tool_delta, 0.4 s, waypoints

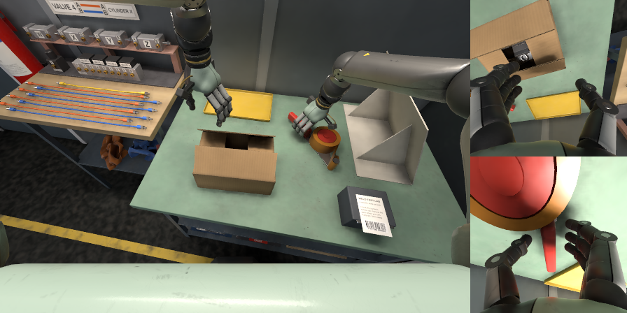R 301 586 559, -9 98 16, -86 0 -51, 55, tips 0 -38 145, 23 35 147, 0 35 147, -23 35 147. L -83 379 426, 1 100 -2, -88 2 47, 92, tips 0 56 145, 23 -54 146, 0 -54 146, -23 -54 147. Base. Head 0 55. Camera 624, 0 82 57, 100 0 0

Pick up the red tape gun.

R501500500500500500485t500508500i500492500m500492500r500492500 L500500500500500500501t500500500i500500501m500500500r500500500 B500500500
